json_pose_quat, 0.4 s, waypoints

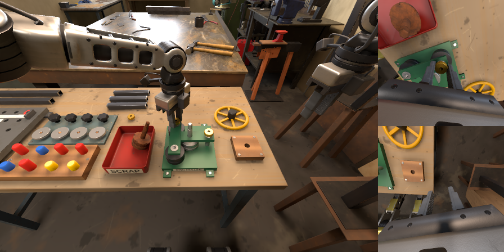R 419 -324 982, 0 0 -100, 29 -96 0, 36. L 485 44 884, 0 0 -100, 85 -52 0, 29. Base. Head 0 46. Camera 120 0 1233, 70 0 -72, 0 -100 0
{"right": {"position": [0.419, -0.324, 0.982], "rotation": [0.000, -0.989, -0.148, -0.001], "gripper": 0.036}, "left": {"position": [0.485, 0.044, 0.884], "rotation": [0.002, -0.873, -0.488, 0.001], "gripper": 0.029}, "base": [0.000, 0.000, 0.000], "head": [0.000, 0.798]}

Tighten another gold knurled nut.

{"left": {"position": [0.486, 0.044, 0.884], "rotation": [0.001, -1.000, -0.020, 0.000], "gripper": 0.016}, "head": [0.001, 0.795]}
